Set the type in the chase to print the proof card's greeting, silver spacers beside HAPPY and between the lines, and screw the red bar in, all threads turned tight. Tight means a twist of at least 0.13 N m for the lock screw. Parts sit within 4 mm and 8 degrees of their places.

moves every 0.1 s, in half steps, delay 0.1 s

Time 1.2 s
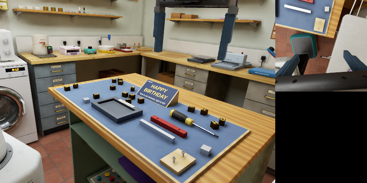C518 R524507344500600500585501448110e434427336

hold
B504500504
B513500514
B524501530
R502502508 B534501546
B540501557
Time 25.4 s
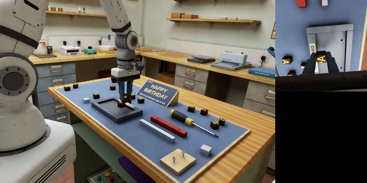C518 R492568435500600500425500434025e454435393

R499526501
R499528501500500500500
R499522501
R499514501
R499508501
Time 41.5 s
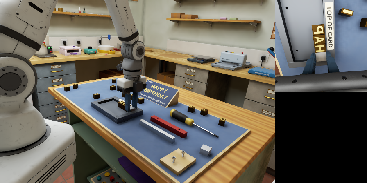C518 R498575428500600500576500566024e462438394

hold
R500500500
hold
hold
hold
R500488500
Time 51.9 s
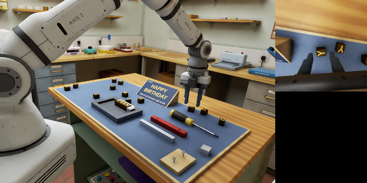C518 R562573441501600500583499444040e495465402

R500518500500500500481
R500510500
hold
hold
hold
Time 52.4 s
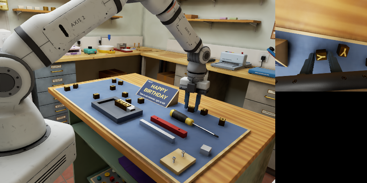C518 R562578441500600500583499444033e496467402

hold
R500496500
R500486500500500500494
R497474500
R489468500500502500500
R476468502500508500500
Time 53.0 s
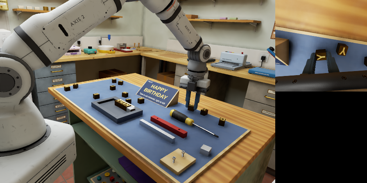C518 R562576441500600500583499444025e495466402

R451470505500524500500
R424472506500542500500
R402476508500560500500
R393480510501572501500
R390484510501578501500
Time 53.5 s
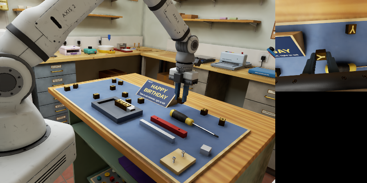C518 R550569442501600499568499427025e485455401

R388486508501580501500
R387488510500580500500
R388490511500580500500
R388490511501578501500
R390492510501578501500
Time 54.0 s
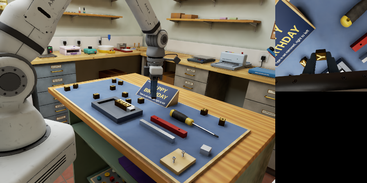C518 R518565445501600499497499400025e468443400

R390494510501580501500
R390498510501578501500
R398504510501566501500
R412510507501552501500
R438514503500532500500
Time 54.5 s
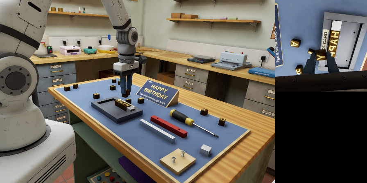C518 R489565448501600500435500424025e453436398

R463514503500514500500
R483510503
hold
hold
hold
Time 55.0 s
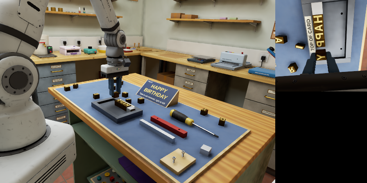C518 R480568448500600500425500434025e449436400

R500508500
R500518500
R500526500
R500528500
R501522499
R500516497
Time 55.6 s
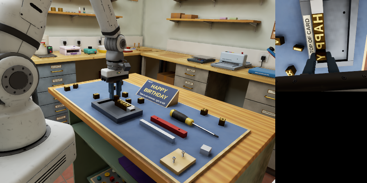C518 R480572448500600500425500434025e451438403

R501508496
R503504497
R501502499
R500502500499500501510
R500500500499500501505
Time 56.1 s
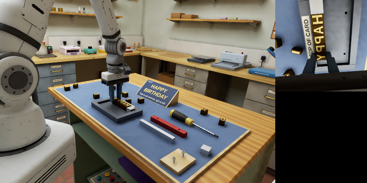C518 R480575448500600500425500434025e453439404

hold
hold
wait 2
R499488499
R500476497
R508472489
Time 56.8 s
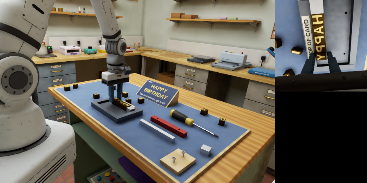C518 R480574448500600499425499434030e453439404

R520474480
R541476459500498500500
R559478440
R570484426500496500500
R574488421500494500505
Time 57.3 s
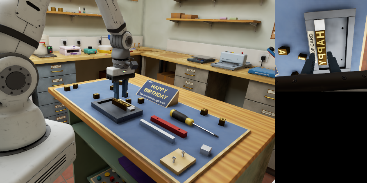C518 R486568442500600500425500434030e453435396

R576492420499494499500
R577494419499494499500
R578496420499492499500
R578498420499492499500
R578500420499494499500
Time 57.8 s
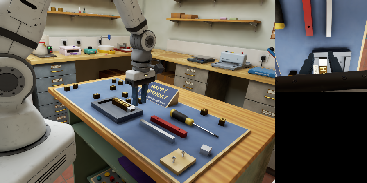C518 R505566421500600500429500430035e461435385

R577500419500494500505
R577502419500494500500
R577502419499494499500
R577502421499494499500
R577504421499494499500
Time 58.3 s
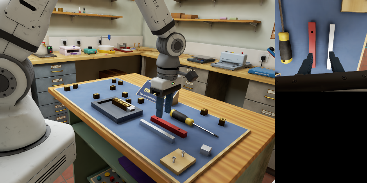C518 R527566398500600500433500426040e471437377

R577506419499494499500
R576508420499494499500
R570512426500494500500
R564514434
R546516453499498499500
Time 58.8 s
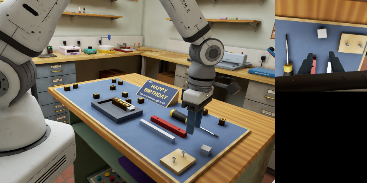C518 R547568378500600501438500422040e483443368

R528514471
R511508489
hold
hold
hold
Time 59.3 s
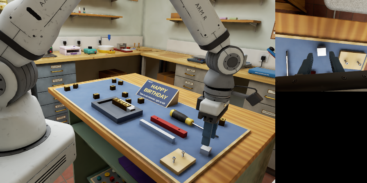C518 R554570370500600500438500421040e488447365

R497508500
R497518500
R497528500500502500500
R500530500
R500526500
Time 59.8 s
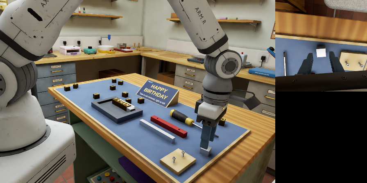C518 R554574371500600500438500422040e490448366

R500518500
R500510500
hold
hold
R500498500500500500481
